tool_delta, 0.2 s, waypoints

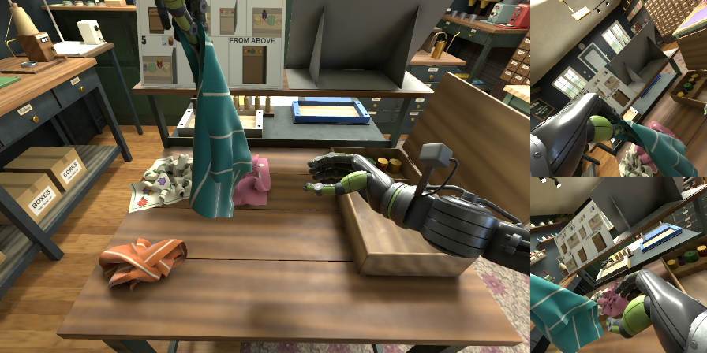R 94 295 352, -92 31 25, 27 -1 96, 46, tips 15 16 124, 21 77 125, 4 77 125, -12 77 122, -27 79 110. L -98 73 387, 8 94 34, -36 35 -87, 0, tips 13 -48 124, 22 -55 127, 1 -50 127, -13 -47 122, -28 -49 109. Base. Head 0 40. Camera 540, 1 65 76, 100 -1 0

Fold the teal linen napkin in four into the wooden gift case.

R500500500500500500501t500500500i500501500m500501500l500500500 L501495500497486506500t506472486i497523490m503511494r500500500l500500500 B500500500
